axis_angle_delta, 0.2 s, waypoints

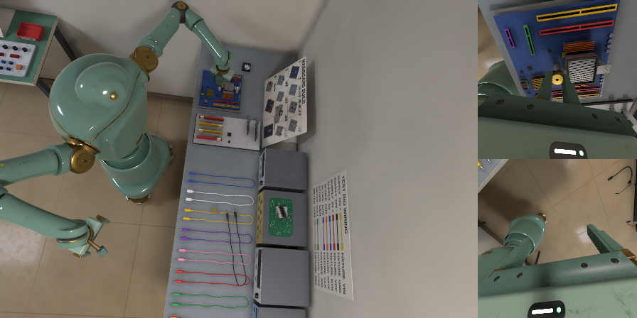R 300 -457 276, 0 0 -100, 0 -100 0, 110. L 385 461 82, 0 1 -100, 100 0 0, 20. Base. Camera 647 -355 1371, 0 34 -94, 91 40 14

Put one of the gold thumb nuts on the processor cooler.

right position: 0.0 0.0 0.0
left position: -0.1 0.0 -0.4; gripper: 1.0
base: 0.0 0.0 0.0
